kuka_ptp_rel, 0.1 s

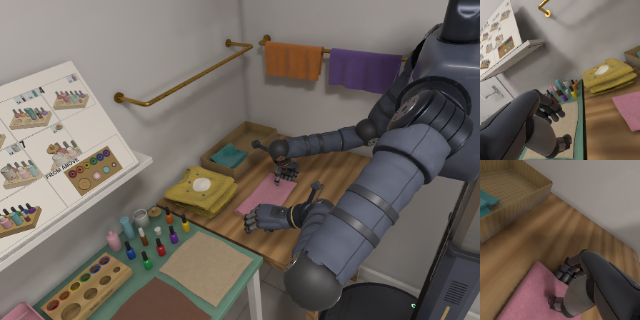R joints 24 3 -39 72 -11 -104 130, 504 -140 17, 13 10 -99, -8 -99 -11, 31, tips 15 23 125, 21 68 126, 4 70 125, -12 68 122, -28 70 109. L joints 35 56 -95 124 -32 -77 117, 425 207 123, 45 -7 -89, -88 -23 -42, 32, tips 15 -24 124, 21 -70 126, 4 -70 125, -13 -71 122, -28 -73 109. Torso joints 839. Base. Camera 95 819 858, 43 -70 -58, -88 -47 -8

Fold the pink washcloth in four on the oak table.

R: GRIP(21.8)
R: SET_thumb({thumb_x 0.0, thumb_y 1.4, thumb_z 0.1})
R: SET_index({index_x 0.0, index_y -2.1, index_z 0.0})
R: SET_middle({middle_x 0.1, middle_y -2.5, middle_z 0.0})
R: SET_ring({ring_x 0.0, ring_y -1.7, ring_z 0.0})
R: SET_little({little_x 0.0, little_y -1.7, little_z 0.0})
